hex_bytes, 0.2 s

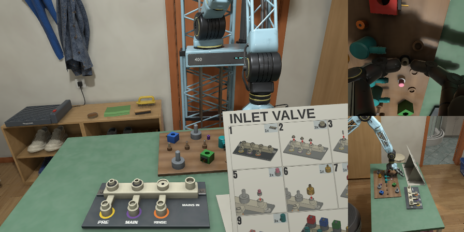R 240 435 633, 1 100 -3, 4 -3 -100, 16, tips 0 -21 158, 30 124 157, 0 18 160, -30 123 158. Base. Camera 458, -2 42 91, 100 6 0

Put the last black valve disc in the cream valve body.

806801816800800800E48800800800800800800800800800800800800800800800
